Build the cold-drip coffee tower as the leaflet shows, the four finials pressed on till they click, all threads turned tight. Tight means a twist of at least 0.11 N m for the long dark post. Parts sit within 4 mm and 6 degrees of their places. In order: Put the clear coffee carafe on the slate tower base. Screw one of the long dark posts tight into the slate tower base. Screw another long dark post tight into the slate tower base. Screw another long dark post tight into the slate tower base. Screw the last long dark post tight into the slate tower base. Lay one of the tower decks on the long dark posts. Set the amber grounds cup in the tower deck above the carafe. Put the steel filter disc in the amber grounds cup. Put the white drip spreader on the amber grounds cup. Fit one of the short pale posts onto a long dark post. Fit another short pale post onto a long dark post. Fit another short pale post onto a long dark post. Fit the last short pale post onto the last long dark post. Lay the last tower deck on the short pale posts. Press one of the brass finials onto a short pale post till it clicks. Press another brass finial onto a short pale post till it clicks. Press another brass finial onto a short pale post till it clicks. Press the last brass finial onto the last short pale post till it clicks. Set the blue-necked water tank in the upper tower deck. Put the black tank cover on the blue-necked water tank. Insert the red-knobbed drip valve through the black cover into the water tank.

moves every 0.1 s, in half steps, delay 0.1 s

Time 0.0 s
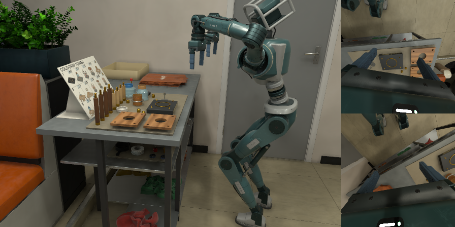C520 R565565693501600500455500411110e604522756 L534566602499600500455500411110e588524552

hold
R500496500 L500496500
R500486500e500486500 L500486500e500486500
R500472500e500470500 L500472500e500470500
R500460500e500460500 L500460500e500460500
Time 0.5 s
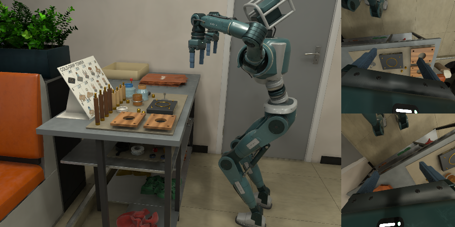C520 R565562693501600500455500411110e604521756 L534563602499600500455500411110e588523552

R500450500e500456498 L500452500e500456502
R500450500e500456498 L500452500e500456502
R500456500e500458500 L500454500e500458500
R500460500e500458500 L500458500e500458500
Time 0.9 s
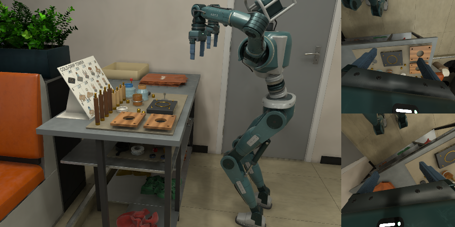C520 R565550693501600500455500411110e604509756 L534551602499600500455500411110e588511552

R500458500e500458500 L500458500e500458500
R500460500e500460500 L500460500e500460500
R500464500e500462500 L500462500e500462500
R500464500e500462500 L500464500e500462500
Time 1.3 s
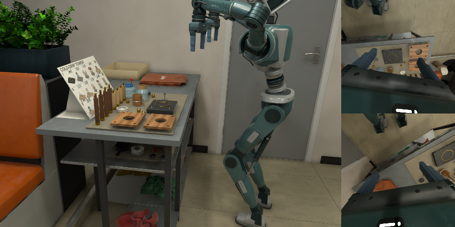C520 R565542693501600500455500411110e604500756 L534542602499600500455500411110e588502552

R500462500e500460500 L500462500e500462500
R500460500e500460500 L500462500e500462500
R500466500e500464502 L500468500e500464498
R500478500e497472504 L500478500e498470498
